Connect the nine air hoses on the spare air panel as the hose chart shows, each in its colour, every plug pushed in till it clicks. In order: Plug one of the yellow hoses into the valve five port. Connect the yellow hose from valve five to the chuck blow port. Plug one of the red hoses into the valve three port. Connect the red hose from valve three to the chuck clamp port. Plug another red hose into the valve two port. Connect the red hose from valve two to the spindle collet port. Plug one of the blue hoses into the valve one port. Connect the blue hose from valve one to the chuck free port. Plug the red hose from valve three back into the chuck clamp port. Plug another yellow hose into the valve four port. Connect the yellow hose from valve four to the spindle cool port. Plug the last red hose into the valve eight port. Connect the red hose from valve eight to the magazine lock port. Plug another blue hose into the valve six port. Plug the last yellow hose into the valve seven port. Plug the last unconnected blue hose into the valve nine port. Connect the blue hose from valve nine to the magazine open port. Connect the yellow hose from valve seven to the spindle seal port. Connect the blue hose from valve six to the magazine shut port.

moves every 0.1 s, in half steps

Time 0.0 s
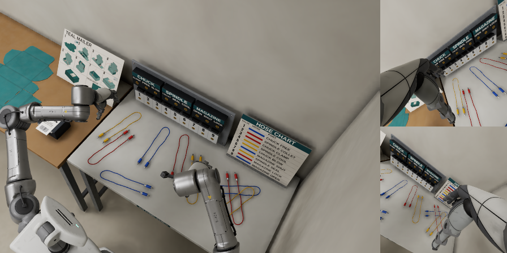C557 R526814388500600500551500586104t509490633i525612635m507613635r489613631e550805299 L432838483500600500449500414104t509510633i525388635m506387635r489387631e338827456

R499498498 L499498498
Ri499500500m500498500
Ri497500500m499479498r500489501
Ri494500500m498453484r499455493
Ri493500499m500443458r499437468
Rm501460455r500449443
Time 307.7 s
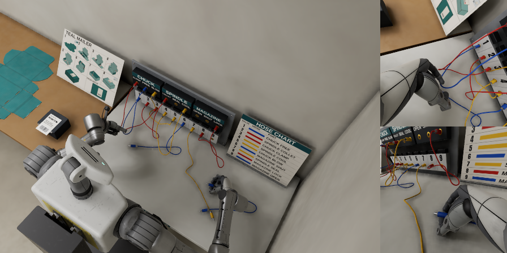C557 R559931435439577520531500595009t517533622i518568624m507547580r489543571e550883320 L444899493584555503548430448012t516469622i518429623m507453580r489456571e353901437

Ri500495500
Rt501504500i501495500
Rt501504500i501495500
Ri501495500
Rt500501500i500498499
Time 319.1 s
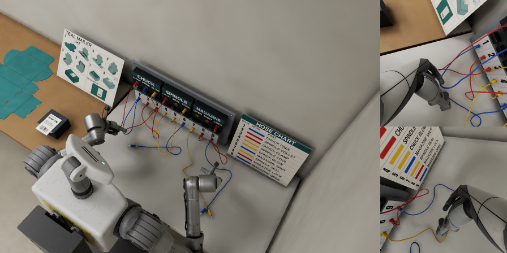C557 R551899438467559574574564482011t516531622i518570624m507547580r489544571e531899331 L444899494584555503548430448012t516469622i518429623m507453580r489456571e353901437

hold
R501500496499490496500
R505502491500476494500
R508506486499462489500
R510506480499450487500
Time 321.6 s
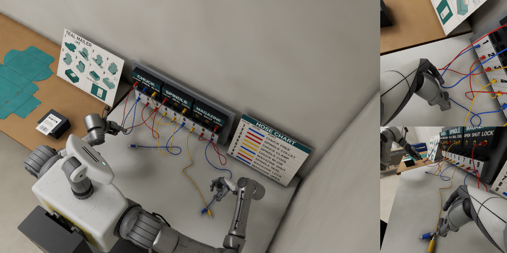C557 R558910413443576470463509592011t516531622i518570624m507547580r489544571e562869327 L445899493584555503548430448012t516469622i518429623m507453580r489456571e353901437

R497522474511444507500
R489534472511448507500
R483542472507464504500
R479542478501482502500
R485528486
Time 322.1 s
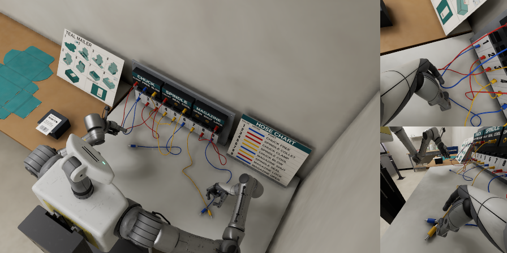C557 R557919406453577457432499573011t516531622i518570624m507547580r489544571e561872335 L445899493584555503548430448012t516469622i518429623m507453580r489456571e352901437

R493510494
hold
R498498499
hold
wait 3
R498498501
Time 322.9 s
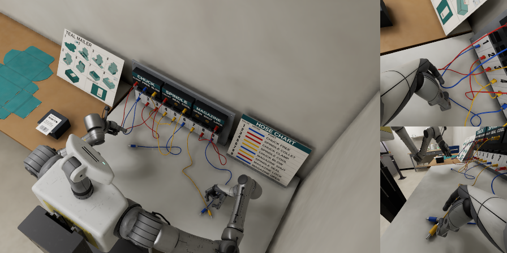C557 R556921406453576456432500573011t516531622i518570624m507547580r489544571e561873335 L445899493584555503548430448012t516469622i518429623m507453580r489456571e352901437

hold
hold
hold
R483504485503496497500
R467512470506494493500
R455518459508492492500
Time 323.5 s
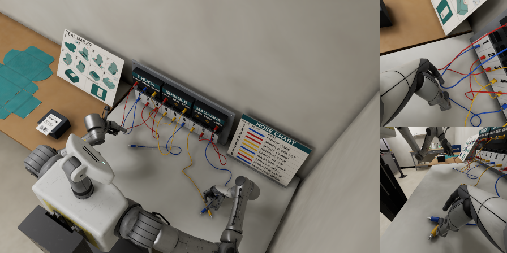C557 R553922403456578456430500571011t516531622i518570624m507547580r489544571e560874331 L445900494584555503548430448012t516469622i518429623m507453580r489456571e352901437

R452520456508492492500
R457524459506492493500
R467528470505494495500
R483528485
R496522499500498500500
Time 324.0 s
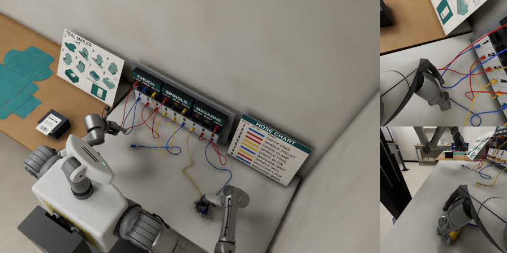C557 R544929395463583459426500567011t516531622i518570624m507547580r489544571e555876321 L444899493584555503548430448012t516469622i518429623m507453580r489456571e352901437

R504514507495500503500
R508504510495500505500
R511502513494500507500
R513502514494500507500i500501500
R511502513493500504500
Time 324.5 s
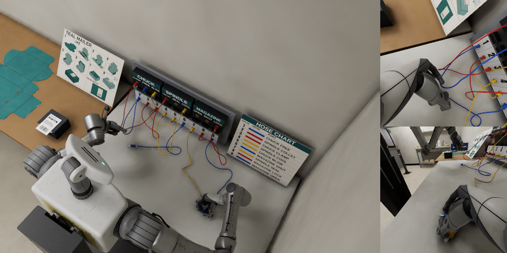C557 R547931398459579455426500567010t517532622i518570624m507547580r489544571e556877327 L444899493584555503548430448012t516469622i518429623m507453580r489456571e353901437

R509502511495500505500
R505502505t500498500
hold
Rt500498501
hold
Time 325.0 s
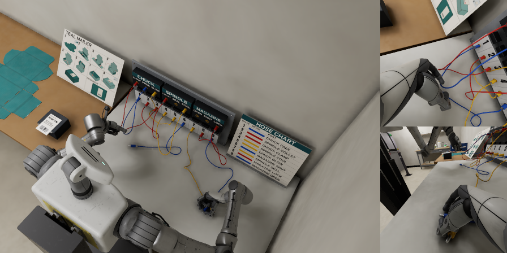C557 R548931399457577453426499567011t517532622i518570624m507547580r489544571e557877330 L444899493584555503548430448012t516469622i518429623m507453580r489456571e353901437

hold
R501502498506500493500t500498501
R501502496514500485500
R502502494520500481500
R501500496522500479500t499497501
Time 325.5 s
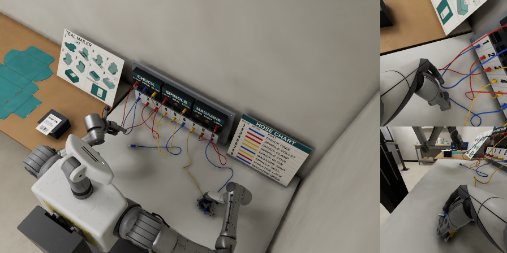C557 R548931399464584460426500567010t517532622i518570623m507547580r489544571e556877325 L444899493584555503548429448012t516469622i518429623m507453580r489456571e352901437

R504500499516500486500
R507502504508500492500t499497502
R511502511
R511502511500500500500i499500501
R508504508497500503500
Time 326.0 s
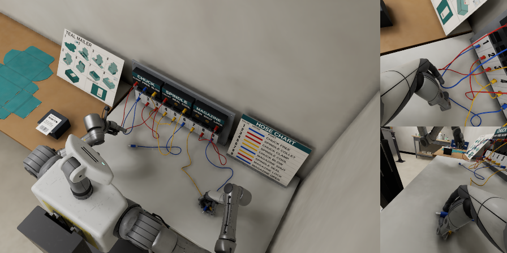C557 R551931401471590467425501567011t517532622i518570623m507547580r489544571e556876324 L444899493584555503548430448012t516469622i518429623m507453580r489456571e353901437

R503506505495500505500t499497501
hold
R500506500
Ri499502501
hold
Rt500500501i500499501
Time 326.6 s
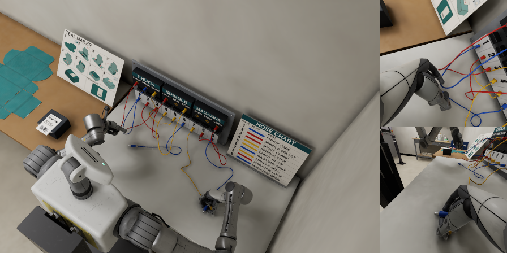C557 R551931402469588464425501567011t516531622i518569623m507547580r489544571e557876326 L444899493584555503548430448012t516469622i518429623m507453580r489456571e353901437

Rt501504500i501496500
Ri501495500
Rt501504500i500495500
Rt501504501i500496501
Rt500499501i500501501
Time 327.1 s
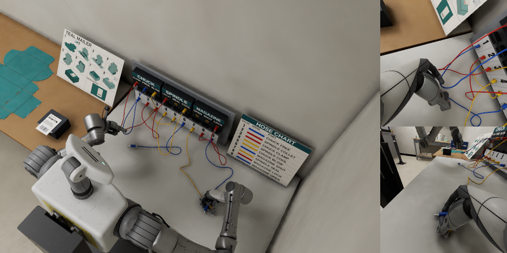C557 R551931402469588465425500567004t517535622i519563624m507547580r489544571e557876326 L444899493584555503548430448012t516469622i518429623m507453580r489456571e353901437

Rt500504499i501496498m500500499r500500499
Rt500509497i501491495m500500496r500500497
Rt501513496i502487494
Rt501512497i502489495m500500496r500500497
Rt501513496i502489495m500500497r500500497
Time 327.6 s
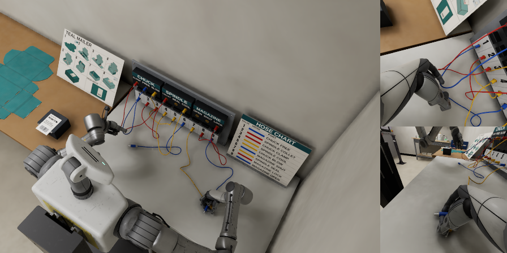C557 R552931402469588464425501567002t517536621i519561622m507547576r489544568e557876326 L445899493584555503548430448012t516469622i518429623m507453580r489456571e353901437

Rt501513496m500500497r500500497
Rt501513496m500500497r500500497
Rt501513497m500500497r500501497
R498498499t501512497m500500497r500501497
R496478507498508499500t500512496m500500497r500501497
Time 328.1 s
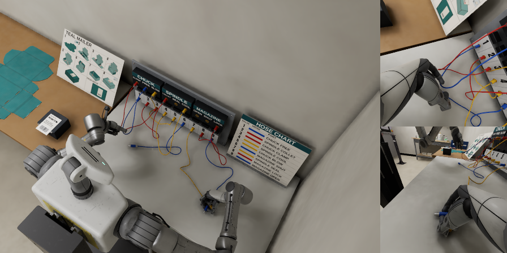C557 R551931402469588464426501567001t517537622i519562623m507547571r489545563e557876326 L445899493584555503548430448012t516469622i518429623m507453580r489456571e353901437

R493454517495516496500t500512496m500501497
R491428531491528493500t500508498i501492497r500501498
R490416543489540493500t500507498i501494498m500501498
R490420553488550492500t500508497i501492496m500501499r500501499
R490434559486554492500t500510496i502490495
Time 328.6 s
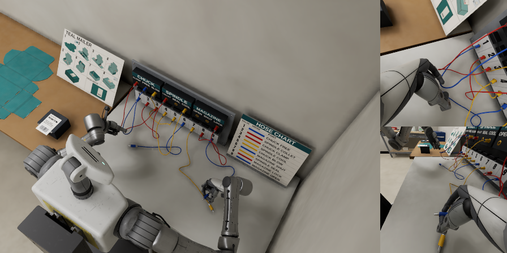C557 R549913413463587467452512587002t517537622i519562623m507548567r489546560e560872325 L444899493584555503548430448012t516469622i518429623m507453580r489456571e352901437

R489448563483556493500t500511496i502489494
R488456565483556495500t500513496i502488494e502506532
R488460565482556497500t500512496
R489462563484556498500t501513495i503487494
R489462563484556500500t501513495
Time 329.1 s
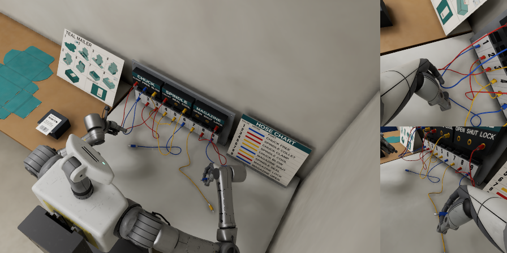C557 R547902430451584475500529596002t518537622i520562623m507549567r489546560e561872332 L445899494584555503548430448012t516469622i518429623m507453580r489456571e353901437

R487462561483556502500t500513495i502487494
R487462561481556503500t501513495
R486466558482556505500t501513495
R485468556484556506500t501513495
R483468553483556508500t501513495
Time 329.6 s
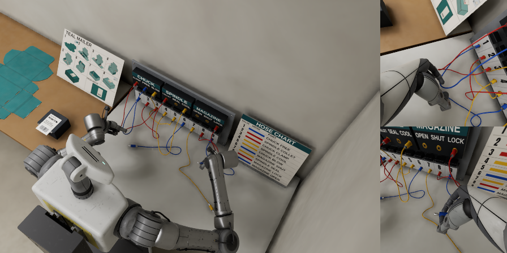C557 R543893447438578490544545578002t518537622i519561623m507549567r489546560e561872346 L445899494584555503548430448012t516469622i518429623m507453580r489456571e353901437

R481468553483556510500t501513495
R480470550484556512500t501513495e482510564
R478474548486556515500t501513495
R477476546486554515500t501513495
R476478543488554515500t501513495
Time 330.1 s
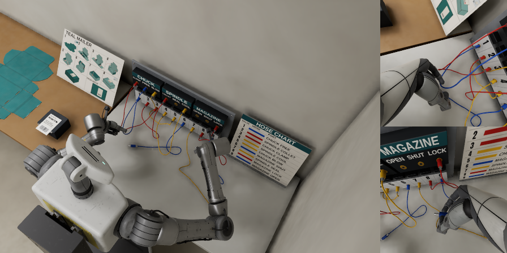C557 R538886461429569513568561541002t518537622i519561623m507549567r489546560e557874361 L444899494584555503548430448012t516469622i518429623m507453580r489456571e352901437

R474480543489554518500t500513495e493492540
R472480540492554521500t500513495e499488533
R473480536492556521500t500513495e503484528
R470484535494554521500t500513495e492498529
R470482535498554522500t500513495
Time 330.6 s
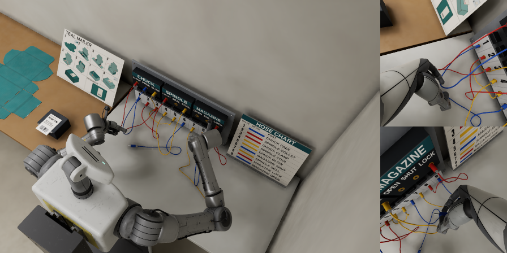C557 R531881473431558544565576503002t518537622i519561623m507549567r489546560e556873370 L444900493584555503548430448012t516469622i518429623m507453580r489456571e352901437

R468484535500554523500t500513495
R467486537500554523500t500513495
R470490541502554521500t500513495
R476494549505552520500t500513495e440532546
R496506559504538516500t500513495e446522545
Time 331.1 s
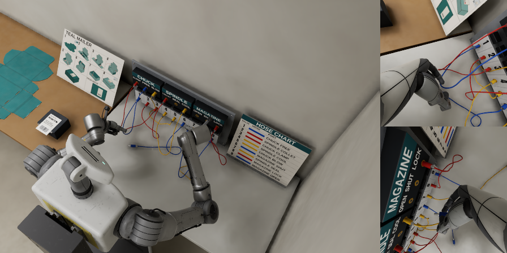C557 R525878486449545574544587478002t518537622i519561623m507549567r489546560e543880380 L444899494584555503548430448012t516469622i518429623m507453580r489456571e352901437

R515518566504524509500t500513495e466504540
R527522559503512503500t500513495
R528520543t500513495
R517510521t500513495
Rt500513495
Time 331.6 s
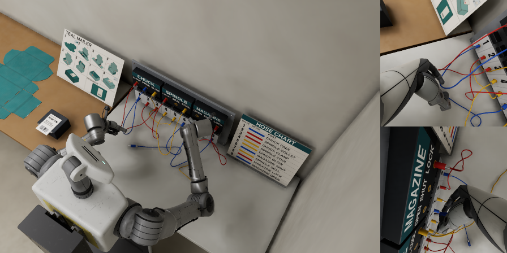C557 R530882498454542578540588475002t518537622i519562623m507549567r489546560e539879387 L444900494584555503548429448012t516469622i518429623m507453580r489456571e352901437

Rt500511496i502489495
R501498496t499507498i501493497
Rt499505499i501495498
Rt499505498
Rt499506498
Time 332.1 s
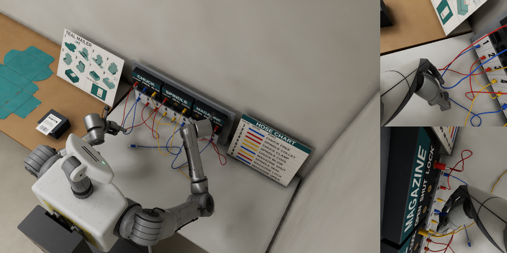C557 R530882498454542578540588476003t517536622i519562624m507549567r489546560e539879387 L444900494584555503548429448012t516469622i518429623m507453580r489456571e352901437

R501498496t499506498
Rt499506498
Rt499506498
Rt499506498
Rt499506498
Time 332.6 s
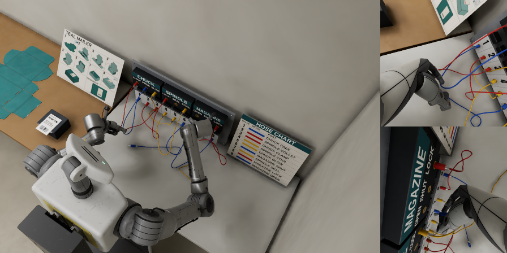C557 R530882498454542578540588476003t517536622i519562624m507549567r489546560e539880387 L444900494584555503548429448012t516469622i518429623m507453580r489456571e352901437

R501498498t499506498
Rt499506498i501494497
R500498500498504501500t500510497i502490496m500500501r500500501
R501496504495510505500t500513495i503487493
R502496507492512506500t500514495
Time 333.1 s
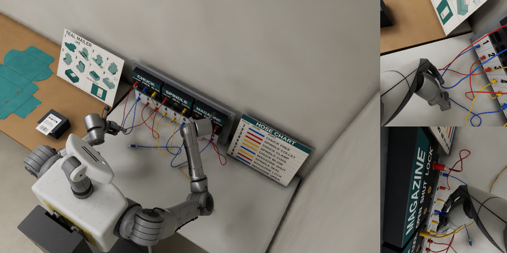C557 R531882499457543579537588472002t517537622i521561623m507549568r489546561e538879388 L444899494584555503548429448012t516469622i518429623m507453580r489456571e352901437

R504496509490514506500t500514495i502486493r500500499
R504496509490514506500t500514495
R504494509490514506500t500514495m500500499
R504494507490514506500t500515495
R502496507490514506500t500515494i499487493
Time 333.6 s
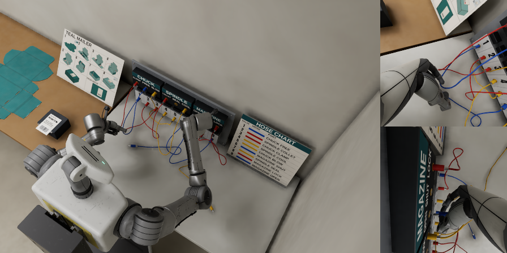C557 R532882501464549580528587460002t517537622i522561624m507549567r489546560e536876394 L444900494584555503548429448012t516469622i518429623m507453580r489456571e352901437

R504496509493512504500t500515494
R506496510t501514494
R506498508t501514495
R507498506t501514495
R507498506t501514495
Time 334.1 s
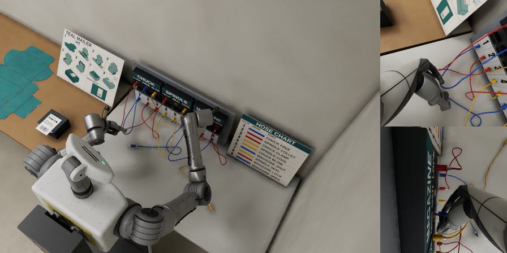C557 R534882504467550580525586456002t517537622i519561623m507549567r489546560e535874398 L444900494584555503548429448012t516469622i518429623m507453580r489456571e352901437

R506498508t501514495
R507500506t501518493i503484491
R505500504t501521491i504481489
Rt502523490i504479487
Rt502526488i502477485
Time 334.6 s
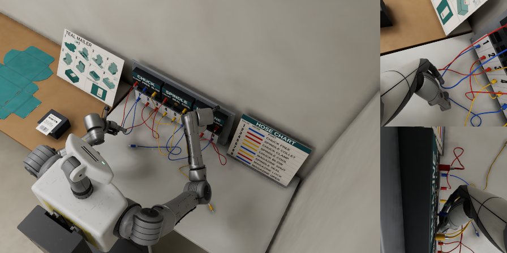C557 R534881506467550580525586457001t517537622i519560623m507549567r489546560e535873399 L444900494584555503548429448012t516469622i518429623m507453580r489456571e352901437

Rt503529486i505475483
Rt503530485i506474482
Rt503530485
Rt503530485
Rt503530485
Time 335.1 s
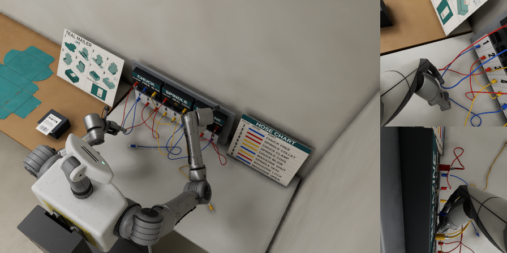C557 R534881506467550580525586457001t517537622i519560623m507549567r489546560e535873399 L444900494584555503548429448012t516469622i518429623m507453580r489456571e352901437

Rt503530485
Rt503531485
R502500499t503531485
R504500501t503530484
R507502504t503530484
R508502508t503530485
R511502511t503530485
R515502514t503530485
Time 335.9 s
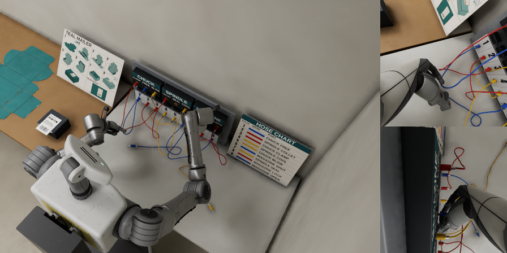C557 R534881506466550580526586457001t518537621i519560623m507549567r489546560e535872400 L444899493584555503548429448012t516469622i518429623m507453580r489456571e352901437

R516502517t503530486i506474482
R516502517t503530486
R516502519t503530486
R514502516t503530486
R516502519t503530486
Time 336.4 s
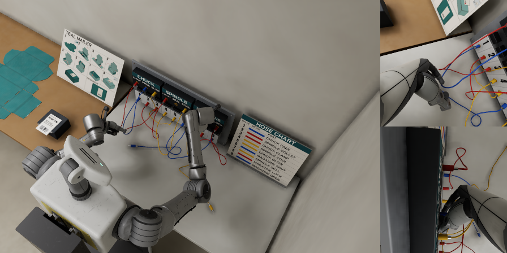C557 R535881507466550580526587457001t518537621i519560623m507549567r489546560e535871400 L444899493584554503548430448012t516469622i518429623m507453580r489456571e353901437

Rt503530486
Rt503530486
Rt503530486
Rt503530486
R514502516t502519493i504483490
R511502511t500503499i500496499
R510502509t500499500i500499500
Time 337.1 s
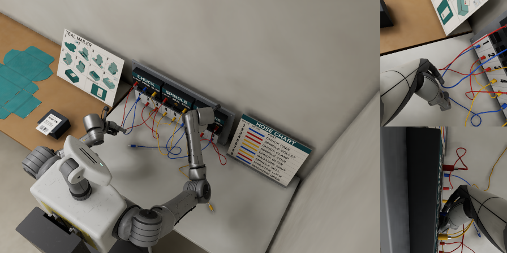C557 R535881507466549580526587458002t518537621i519561623m507549567r489546560e535871400 L444899493584554503548429448012t516469622i518429623m507453580r489456571e353901437

R508500508i500500499
Rt500499500i500500499 L510500494502502501500
Rt500499501i500500499 L528502483505512504500
Rt499495501i500503500 L551504466509524507500
Rt498492502i499507501m500499505r500498504 L578504449512536510500
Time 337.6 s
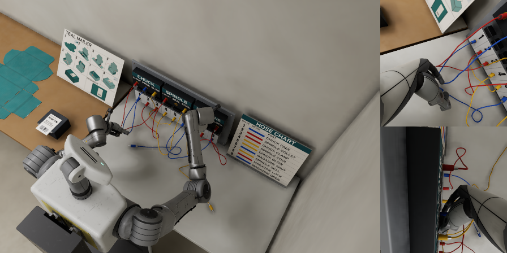C557 R535882507466550580526587457004t518537620i519564623m507549567r489546560e535872400 L449900490583556498545432442012t516469622i518429623m507453580r489456571e355901439

R512496501t498490502i499508501m500499506r500499506e510490503 L598506438516546511500e544496537
R518486486t498489503i499505501m500500506r500500507 L606506432518550509500e549494540
R522474467t498489503i500501500m500500507r500499506 L605506429519550507500e554492538
R516466442r500499505 L605504427520552503500e559494535
R500468419t500499500m499499505r500499503 L604506425522552502500e563492534
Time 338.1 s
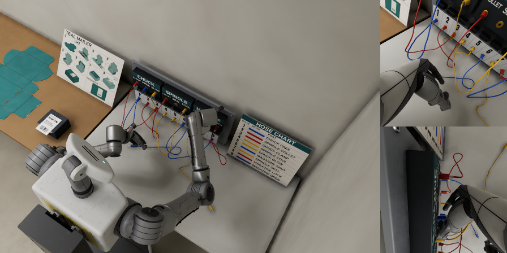C557 R539878502467550580525587457018t515525623i518571624m507547578r489544569e539872396 L476903472571565475519447417012t516469622i518429623m507453580r489456571e369900448

R484474400t501505499 L602506424522550502500e568490531
R481482389499496498500t501506499 L601506426521550500500e571488530
R495498382498490491500t501505499r500500501 L603508427519552497500e572486526
R519514385500484485500 L605510427520550495500e574484525
R543526389500480479500 L605508427521550493500e575482521
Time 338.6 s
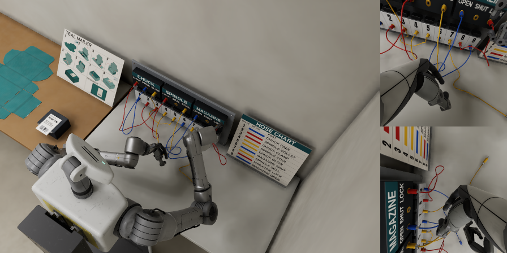C557 R538876474466552579533585459012t516531622i518571624m506547580r489544571e543882377 L502906452556572459479464409012t516469622i518429623m507453580r489456571e388897456

R555534391500478477500 L605510427519550491500e576480517
R561534392501476475500 L603510429518550488500e575478514
R560534394503478476500 L603510429518550486500e578474511
R558534396503478476500 L601510428517550484500e579472507
R558536396503480474500 L601510428515550483500e582470502
